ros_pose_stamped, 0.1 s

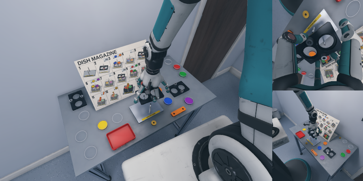R 452 -26 151, 0 -1 -100, 100 -4 0, 89, tips 0 -54 147, 89 -29 145, 30 41 147, -30 42 146, -89 -29 145. Base. Camera 96 205 687, 57 -25 -78, -40 -92 0
pose: {position: {x: 0.4518, y: -0.0257, z: 0.1512}, orientation: {x: 0.720, y: 0.694, z: 0.000, w: 0.004}}
gripper: {position: 0.0888}
thumb: {thumb_x: 0.0000, thumb_y: -0.0544, thumb_z: 0.1468}
index: {index_x: 0.0892, index_y: -0.0285, index_z: 0.1450}
middle: {middle_x: 0.0304, middle_y: 0.0413, middle_z: 0.1466}
ring: {ring_x: -0.0301, ring_y: 0.0418, ring_z: 0.1465}
little: {little_x: -0.0890, little_y: -0.0286, little_z: 0.1452}
base: {forward: 0.0000, left: 0.0000, turn_left: 0.000}

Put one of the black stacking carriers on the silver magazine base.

pose: {position: {x: 0.4461, y: -0.0117, z: 0.1375}, orientation: {x: 0.676, y: 0.737, z: -0.002, w: 0.000}}
gripper: {position: 0.0738}
thumb: {thumb_x: 0.0000, thumb_y: -0.0316, thumb_z: 0.1417}
index: {index_x: 0.0892, index_y: -0.0284, index_z: 0.1451}
middle: {middle_x: 0.0304, middle_y: 0.0233, middle_z: 0.1436}
ring: {ring_x: -0.0301, ring_y: 0.0238, ring_z: 0.1435}
little: {little_x: -0.0896, little_y: -0.0290, little_z: 0.1453}
base: {forward: 0.0000, left: -0.0001, turn_left: 0.000}
